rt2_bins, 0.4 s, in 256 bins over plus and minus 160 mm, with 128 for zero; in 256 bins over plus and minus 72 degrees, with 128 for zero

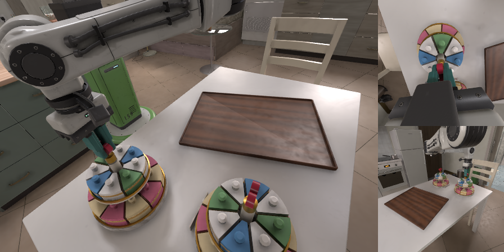R 557 -373 201, 0 0 -100, -19 98 0, 16. Base. Camera 894 -450 484, -50 56 -66, 80 60 -10

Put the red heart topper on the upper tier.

0 128 128 128 128 128 51 255 128 128 128
